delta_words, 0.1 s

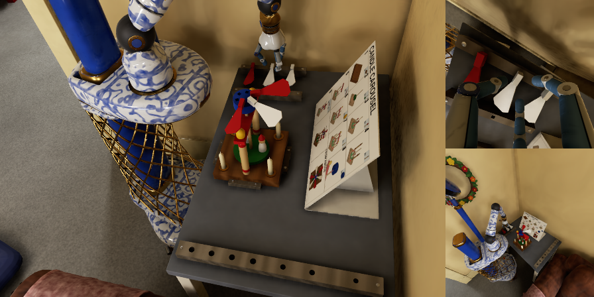R 67 848 1120, 3 100 9, 97 0 -25, 48, tips 0 -32 146, 28 16 146, -28 16 147. Base. Camera 1694, -11 75 65, 99 14 0

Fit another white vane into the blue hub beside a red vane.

R down 16 tipaway 1 close 8t500504500i496498500m504497500
